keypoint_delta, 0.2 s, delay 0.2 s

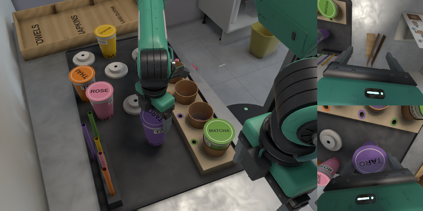R -14 626 484, 0 100 1, 66 1 -75, 90. L 160 420 186, 0 100 1, 35 1 -94, 99. Camera 1516, 0 76 65, 100 1 0

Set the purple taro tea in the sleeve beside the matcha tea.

R551425523496501488501500507 L501499500500501501500501501
